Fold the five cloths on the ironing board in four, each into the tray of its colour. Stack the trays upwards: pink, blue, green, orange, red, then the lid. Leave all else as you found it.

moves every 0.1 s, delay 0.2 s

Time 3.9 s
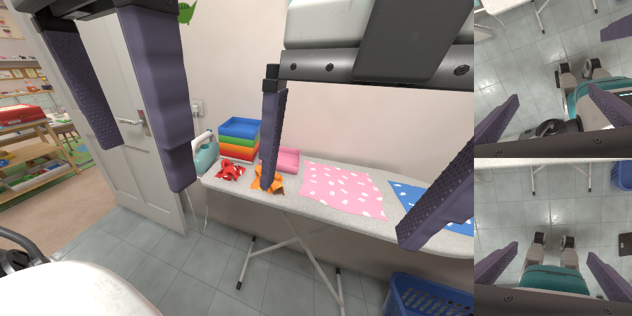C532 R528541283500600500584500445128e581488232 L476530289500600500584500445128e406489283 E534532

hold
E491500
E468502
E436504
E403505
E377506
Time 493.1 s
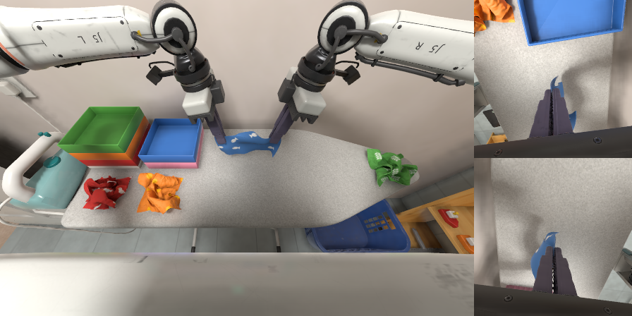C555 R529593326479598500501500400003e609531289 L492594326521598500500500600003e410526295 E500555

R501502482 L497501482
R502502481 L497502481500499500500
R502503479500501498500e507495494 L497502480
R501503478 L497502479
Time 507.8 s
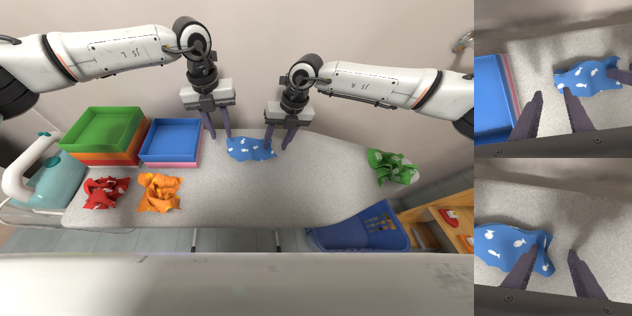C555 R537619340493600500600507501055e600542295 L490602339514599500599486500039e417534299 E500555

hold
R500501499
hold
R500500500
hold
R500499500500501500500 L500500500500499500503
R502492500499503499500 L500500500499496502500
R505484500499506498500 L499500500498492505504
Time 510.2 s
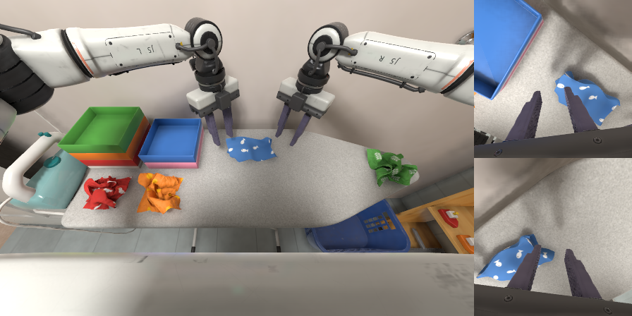C555 R543605337490599491569501428044e605537292 L492603336510599491569500573043e423533301 E500555

R499500499499517501500e505496496 L503501499499482498500
R499500498499517502500 L504502499499483498500e495497498
R498500499500517502500 L504502500499484499500e498495499
R499500499500516502500 L504501500500484499500e497497499
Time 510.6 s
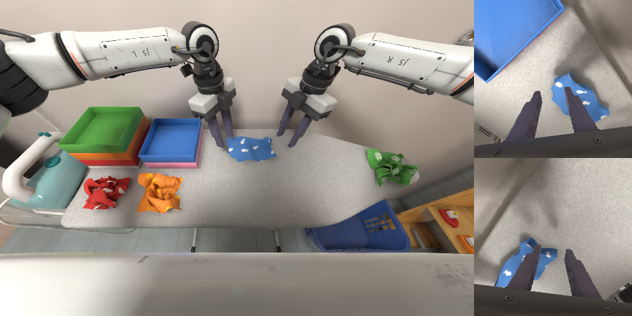C555 R543604337486599493547500412044e608534290 L494603335515599493547499588043e420532300 E500555

R499502499499515502500 L503503499500484498500
R498501500499515502500 L503502500500485498500
R498501499499515501500 L503502500499486498500
R498502500500514501500 L504502500499486499500
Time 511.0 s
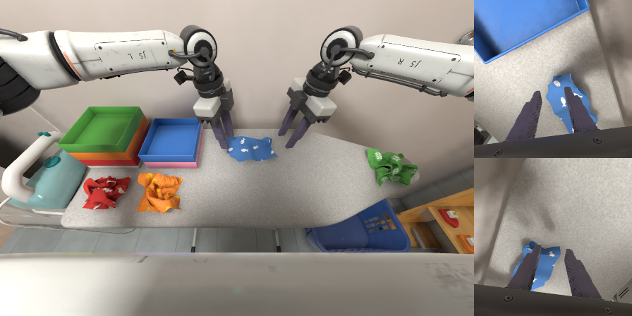C555 R542605336481598496522501402044e611535288 L496605335518598497521499598043e418532299 E500555

R498502500500513501500 L503502500499487499500
R498502499499511501500 L503501500500489499500
R499501500500507501500 L501501500500493499500
L501500500
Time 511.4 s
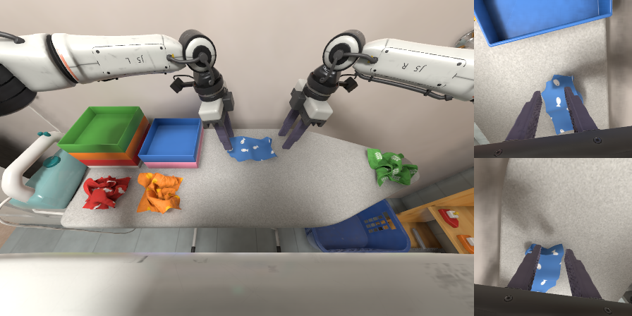C555 R541605336479598500502500400044e612536287 L497605335520598500502500600043e418532299 E500555

R500500500
hold
R499501499500499500497 L500501499
R495504495 L504505495
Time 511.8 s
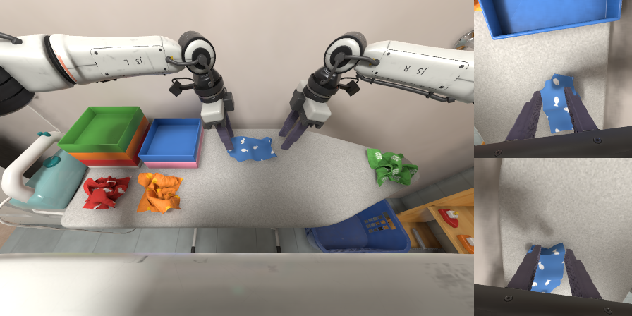C555 R541606336479598501500500400044e612536287 L497605335521598500500500600043e417532299 E500555

R491508491500500501500 L509509490501500499496
R489513489500500502496 L511512488501500498500
R490515490501500502495 L510515488501500498494
R492517493501500502500 L508518491
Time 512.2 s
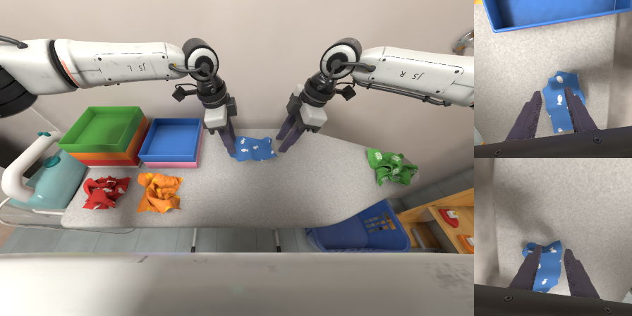C555 R538609333478597500500500400038e612537287 L500609332522597501500499600043e418533299 E500555

R494518495 L506518495500500499500
R496518497 L503518497500500499500
R498517498 L502517499
R499510500 L501511499
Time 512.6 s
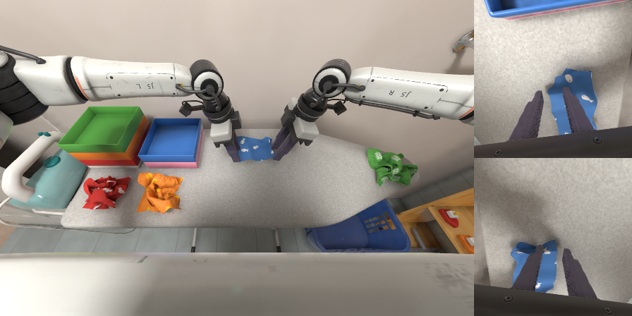C555 R535618330476597501500501400036e612541287 L503618329524597502500498600037e418537300 E500555

hold
R500501500
hold
hold
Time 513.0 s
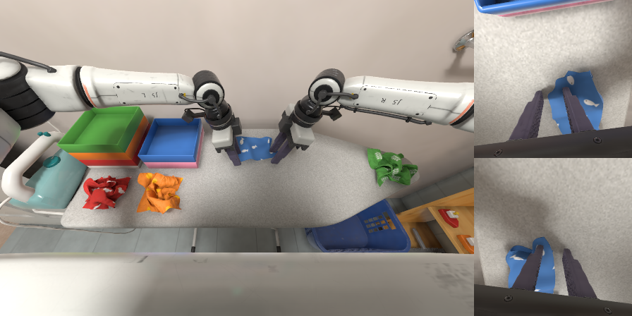C555 R535619330476597501500501400036e612542287 L503620329524597502500498600037e419539300 E500555

hold
R500501500 L500501500
L501503500
R500502500 L501504500
hold
R499502500 L501503500
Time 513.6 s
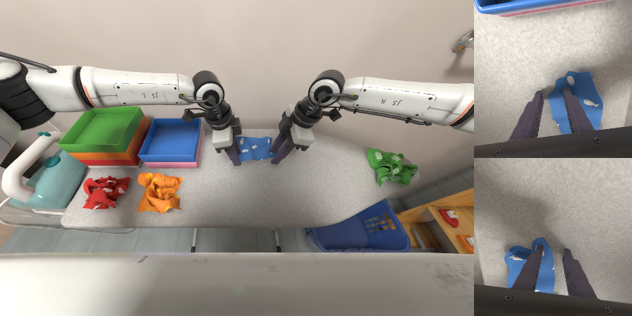C555 R535620330476597501500501400036e612542287 L504620329524597502499498600037e419539300 E500555

hold
hold
hold
R500501501
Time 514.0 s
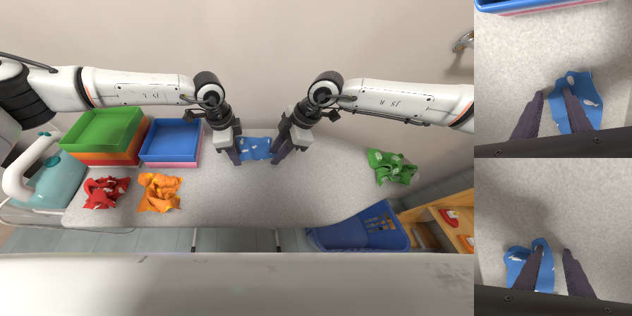C555 R535620331476597502500502400036e612543288 L504620329524597502499498600037e419539300 E500555

R500502501
hold
hold
R500503501
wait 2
R500503501500500500492 L500504501500500500492
R500502503 L500503502
R500502505500500500484 L500503504500500500484
R500502506501500500500 L500503506
R500502505501500500476 L500502506500500500476
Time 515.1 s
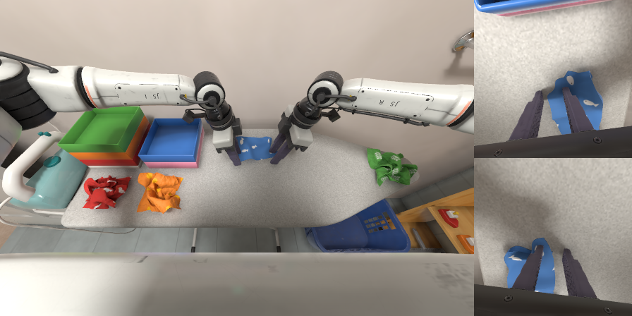C555 R535620332476597502500502400036e612543288 L504620330524597503499497600031e419539300 E500555

R500502505501500500500 L500502504500500500500
R500502504500500500482 L500502504501500500494
R500502504 L500503504501500500494
R501502503500500500500 L500503503
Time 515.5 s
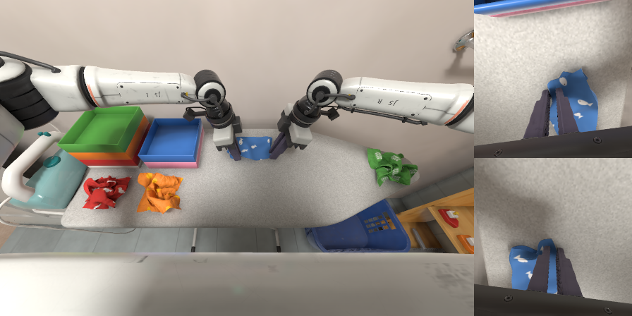C555 R534620334476597503500503400000e611543288 L504620332524597504499496600004e420539301 E500555

L500503503500499500495
hold
L499503501500500500500
hold
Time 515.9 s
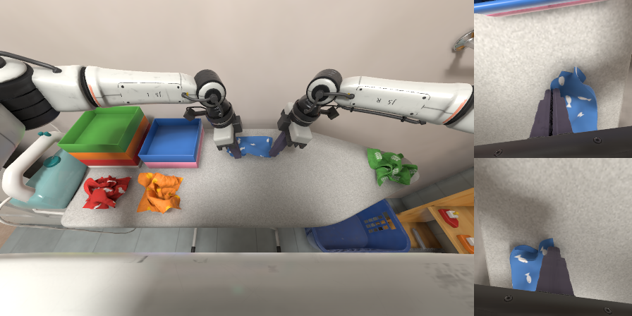C555 R534620334476597503500503400000e611543288 L504620332524597504499496600002e420539301 E500555

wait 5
R500503501
hold
hold
hold
hold
R503503501
R506503501
R509503501
R511504500
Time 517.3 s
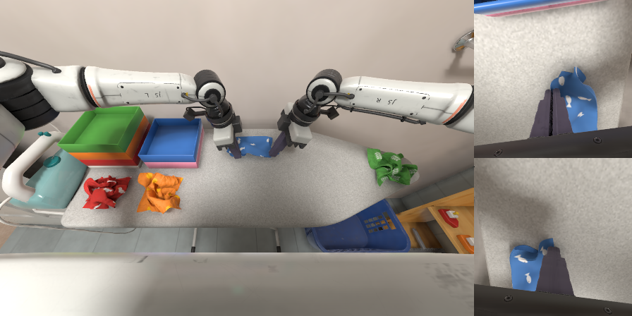C555 R535620334475597503500504400000e612543288 L504620332524597504499496600002e420539301 E500555

R512505500
R511505500
R510505499
hold
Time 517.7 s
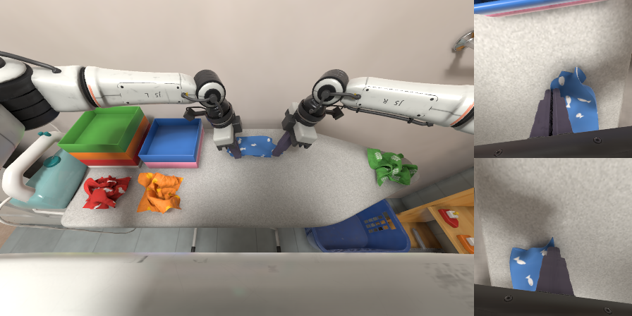C555 R539620334475597504500504400000e614543286 L504620332524597504499496600002e420540301 E500555

hold
hold
R502495501498500497500
R504490501496500495516
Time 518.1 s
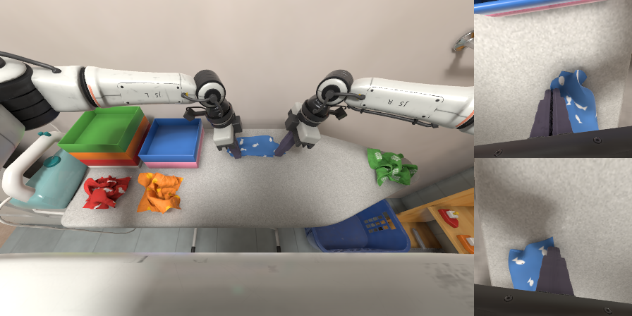C555 R540620334475597504500504400000e615543285 L504620332524597504499496600002e420540301 E500555

R501489504497500496500
R500492506498500498540
R498493509499500499540
R497495511500500499540
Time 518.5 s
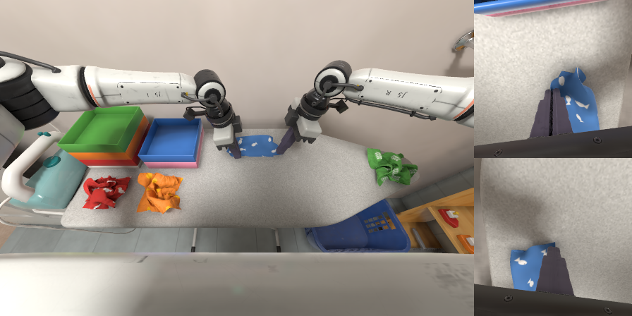C555 R540617335480598500500500400000e611541288 L504620332524597504499496600002e420539301 E500555

R497498508500500500530
hold
hold
hold
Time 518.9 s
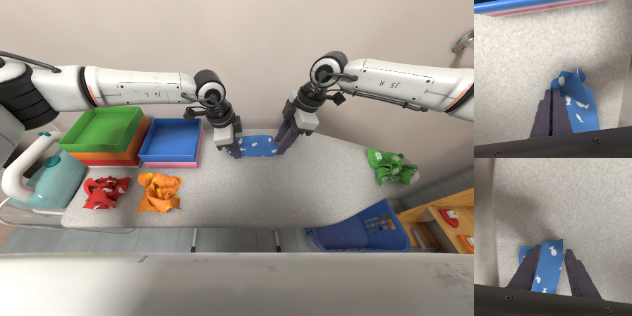C555 R539615338480598499500499400045e609540290 L504620332524597504499496600002e420539301 E500555

R500500501
hold
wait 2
R497502503500494499496
R494504505500489498494
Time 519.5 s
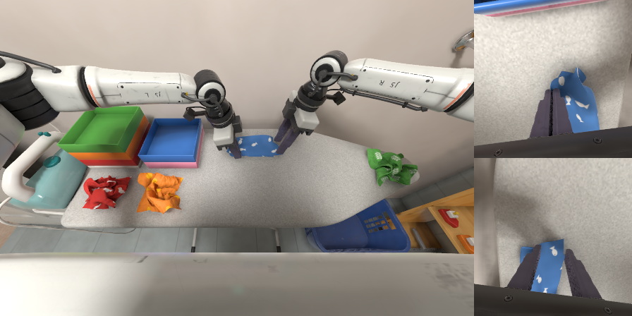C555 R539615339480598499501500400045e609540290 L504620332524597504499496600002e420539301 E500555

R494506505500488498500
R496507503501490499500
R497509501
R498511501500498500500
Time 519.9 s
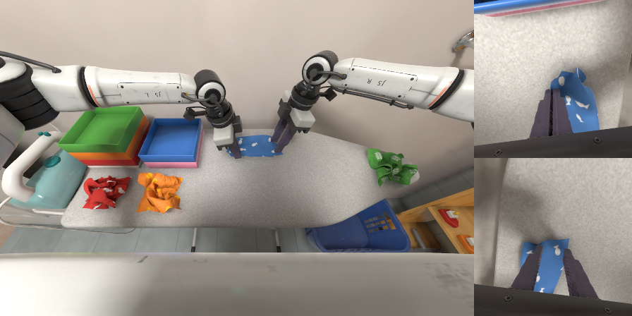C555 R537617340483598497517500401039e605541293 L504620332524597504499496600002e420539301 E500555

R499508501
hold
hold
hold
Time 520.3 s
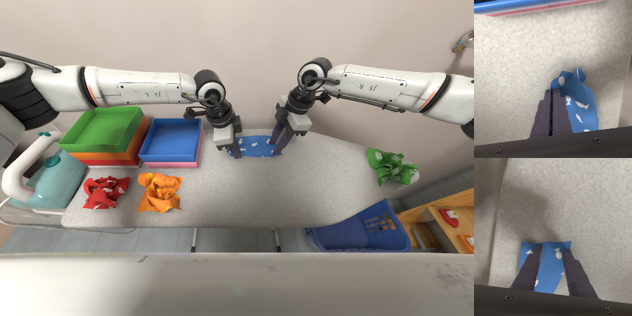C555 R537620340483598497518500402039e604543293 L504620332524597504499496600002e420539301 E500555

R500501500
R500502500
R500503500
hold
R500502500
R500503500
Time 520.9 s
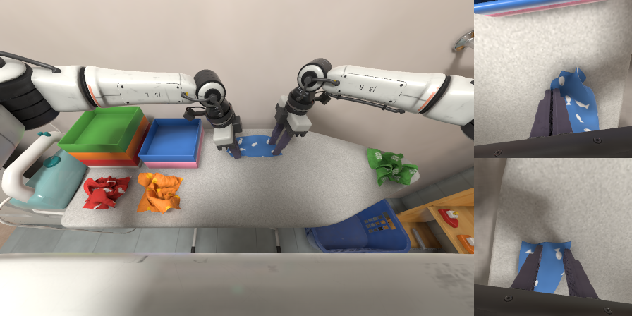C555 R537620340483598497518500402039e604543293 L504620332524597504499496600002e420539301 E500555

hold
hold
R500503500500500500490
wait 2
R500504500
hold
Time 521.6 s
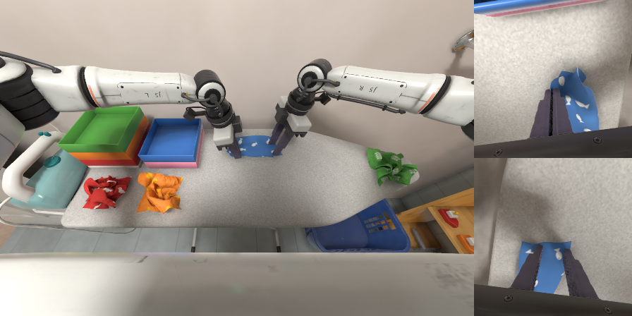C555 R537620340483598498518501402029e604543293 L504620332524597504499496600002e420539301 E500555

hold
R500504500499500500490
hold
hold
hold
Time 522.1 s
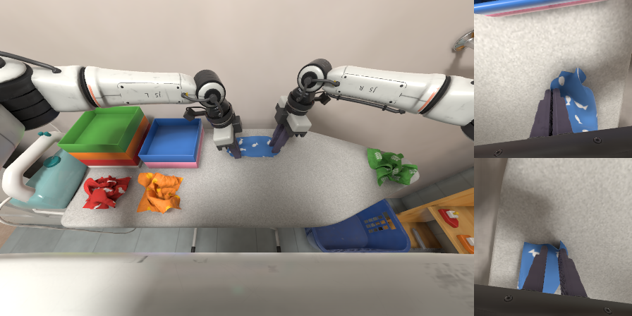C555 R536620341483598497518501402019e604543293 L504620332524597504499496600002e420539301 E500555

R500504499499500500490
hold
hold
hold
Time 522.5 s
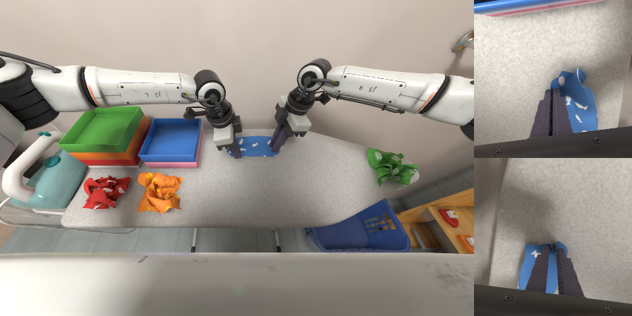C555 R536620341483598497518501402014e604543293 L504620332524597504499496600002e420539301 E500555

R500504499499500500493
hold
R500504499499500500493
R500505499499500500493
R501506498499500499494
R501506498499500499494
R501506498499500499494
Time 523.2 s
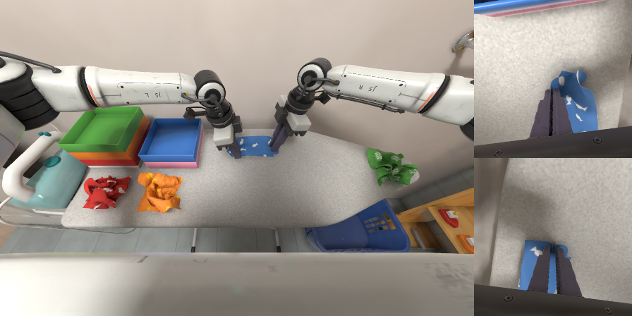C555 R536620341482598497518501402011e604543294 L504620332524597504499496600002e420540301 E500555

hold
R502507499500500499495
R502508499500500499495
R502508499499500499495
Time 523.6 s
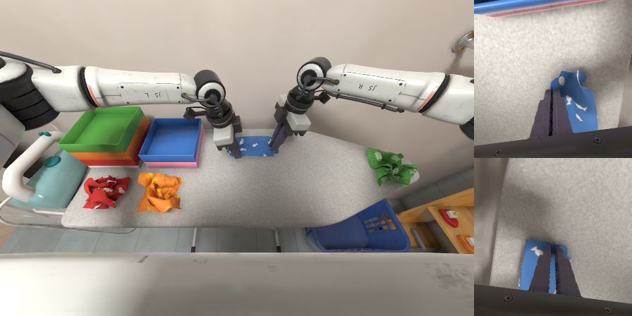C555 R536620341483598498518501402009e604543294 L504620332524597504499496600002e420540301 E500555

hold
hold
hold
hold
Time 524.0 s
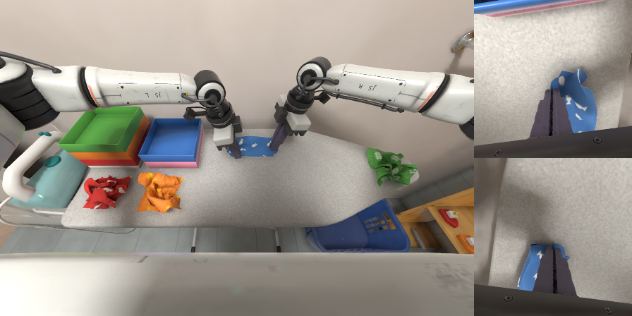C555 R536619340483598497518500402002e603543294 L504620332524597504499496600002e420540301 E500555

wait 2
R502495498500502502500 L499491504498495500500
R502481495500503504500 L498479506496490500500
R500469496500504505500 L499470506497491500500
R500466496499504503500 L498467504498496501500
R500465498499504501500 L498465505499500501500
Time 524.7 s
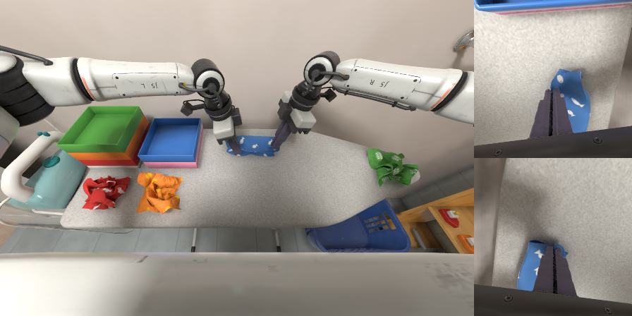C555 R536610338477597498513501401002e607540291 L503610334524597503488500599002e420536300 E500555

R501465499500504500500 L499465505499503501500
R501463499500504499500 L499463504500504501500
R501462498500504499500 L499462502500504501500
R501462497500504499500 L499463500500504501500
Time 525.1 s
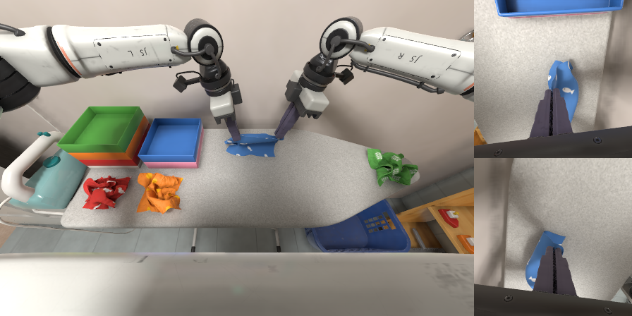C555 R536594338477597499507500400002e609534290 L503594336523597502493500600002e421529300 E500555

R501464496500503499500e500481497 L499464500500503500500
R501465495500503500500e499480497 L499466499500503500500
R501467495 L499467498
R501470495499502500500 L499470497499502500500
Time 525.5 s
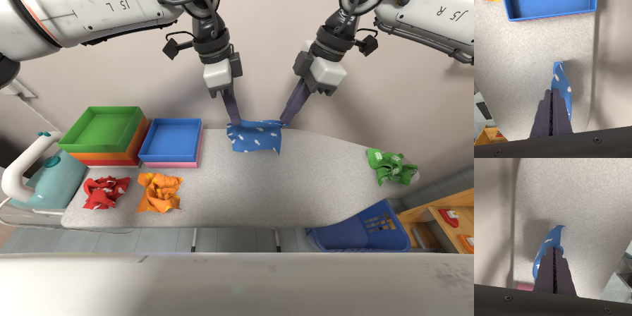C555 R537580336478597500503501400002e609526288 L502580336523597501497500600002e422522299 E500555

R500475494 L499474497
R500485496500501499500 L499485498500501500500
hold
hold
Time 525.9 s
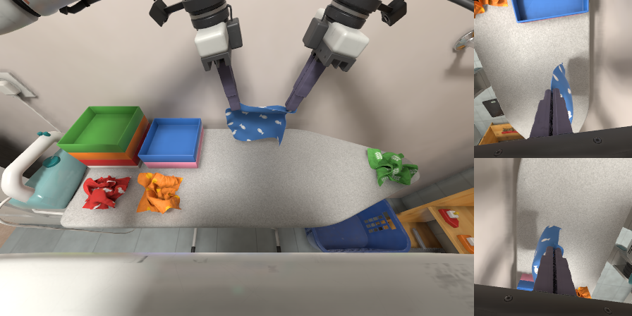C555 R537569334478598501500501400002e608521288 L502569334523597500500500600002e423517298 E500555

hold
hold
L500500500
hold
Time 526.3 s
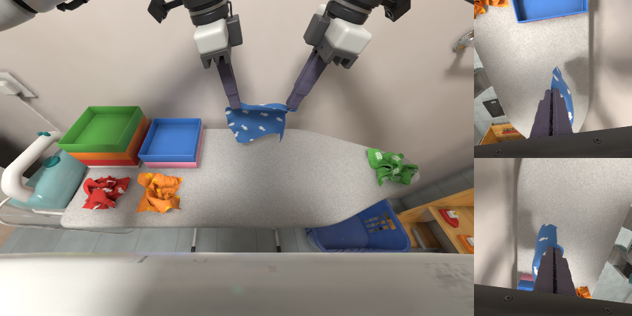C555 R537569334478598500500500400002e608521288 L502569334523597500500500600002e423517298 E500555

hold
hold
hold
hold
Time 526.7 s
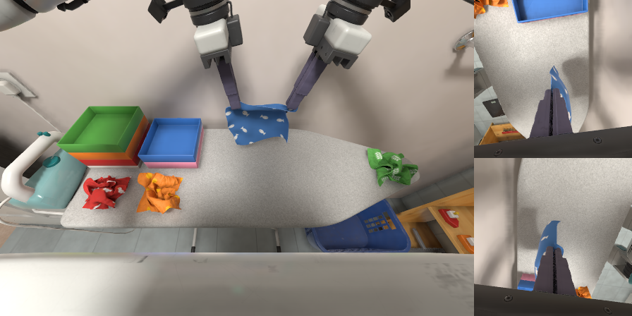C555 R537569334478598500500500400002e608521288 L502569334523597500499500600002e423517298 E500555

hold
R499499487 L498499487500500501500e495494497
R498498473 L497497473e488492494
R498497465500500501500 L497496464e483493492
